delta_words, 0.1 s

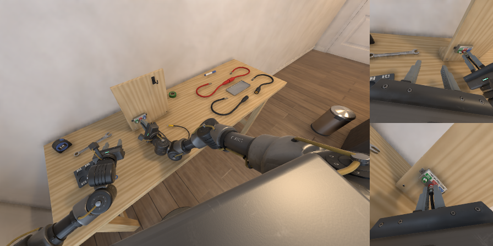R -250 599 498, -62 0 78, 37 -88 30, 13. L -354 566 333, -29 42 86, 95 0 32, 50. Base. Camera 1534, 0 77 64, 100 0 0

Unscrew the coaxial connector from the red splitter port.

R right 0 tipaway 0 close 5 L right 0 tipaway 0 B500500500
